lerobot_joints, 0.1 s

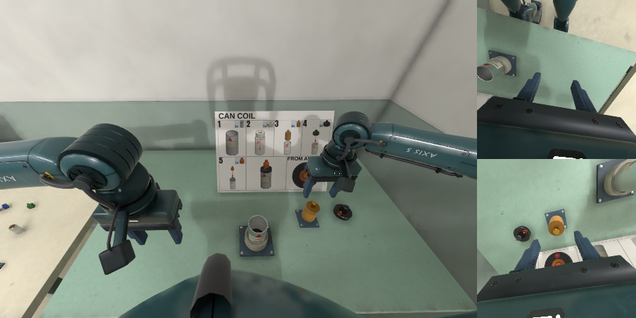R joints 80 65 -85 119 -96 89 -121, 391 -270 943, 0 0 -100, 9 100 0, 67. L joints 88 43 -81 139 -85 96 -89, 280 129 1002, 0 0 -100, 8 100 0, 60. Torso joints 408. Base. Camera 113 -9 1343, 74 -8 -67, -10 -99 0
{"right_j1.pos": 80.5, "right_j2.pos": 64.7, "right_j3.pos": -85.1, "right_j4.pos": 118.8, "right_j5.pos": -95.5, "right_j6.pos": 88.8, "right_j7.pos": -121.0, "right_grip.pos": 61, "left_j1.pos": 88.1, "left_j2.pos": 43.5, "left_j3.pos": -81.3, "left_j4.pos": 138.8, "left_j5.pos": -85.3, "left_j6.pos": 95.8, "left_j7.pos": -89.3, "left_grip.pos": 54, "t1.pos": 407.6, "forward.pos": 0.0, "left.pos": 0.0, "turn_left.pos": 0.0}

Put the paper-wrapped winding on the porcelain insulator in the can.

{"right_j1.pos": 78.6, "right_j2.pos": 64.7, "right_j3.pos": -86.0, "right_j4.pos": 118.5, "right_j5.pos": -97.4, "right_j6.pos": 86.8, "right_j7.pos": -121.2, "right_grip.pos": 41, "left_j1.pos": 88.1, "left_j2.pos": 43.5, "left_j3.pos": -81.3, "left_j4.pos": 138.8, "left_j5.pos": -85.3, "left_j6.pos": 95.8, "left_j7.pos": -89.3, "left_grip.pos": 54, "t1.pos": 407.6, "forward.pos": 0.0, "left.pos": 0.0, "turn_left.pos": 0.0}
